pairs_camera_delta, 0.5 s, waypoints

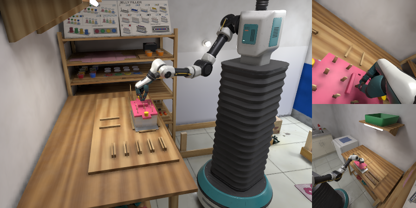R -85 -30 1305, -1 93 37, -100 2 -7, 0, tips 15 38 124, 17 50 125, 6 45 62, -10 43 56, -22 42 51. Base. Camera 630, -2 -92 -39

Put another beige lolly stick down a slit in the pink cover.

position x=+0 y=+16 z=+7 rotation rx=-0.1 ry=+0.0 rz=+0.1 grip=+1 thumb thumb_x=+2 thumb_y=+9 thumb_z=-3 index index_x=+1 index_y=-4 index_z=-2 middle middle_x=+0 middle_y=+0 middle_z=+0 ring ring_x=+0 ring_y=+0 ring_z=-1 little little_x=+1 little_y=+0 little_z=+0 | base forward=+0 left=+0 turn_left=+0.0
